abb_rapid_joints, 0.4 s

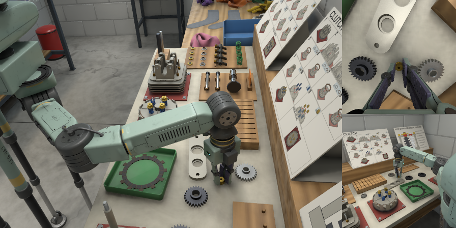R joints 49 96 -83 69 -87 99 -106, 830 -158 21, 0 0 -100, 80 60 0, 16. Torso joints 595. Base. Camera 832 -716 691, -18 77 -61, 98 16 -9
MoveAbsJ [49.4,96.3,-82.6,69.2,-86.6,99.3,-106.2], vmax, fine, tool0;
g_MoveTo 16.3;
Set_torso [594.7];
Set_base [0.0,0.0,0.0];

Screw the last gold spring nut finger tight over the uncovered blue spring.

MoveAbsJ [49.1,97.7,-81.8,68.4,-85.7,100.5,-106.9], vmax, fine, tool0;
g_MoveTo 0.4;
Set_base [0.1,0.0,0.0];
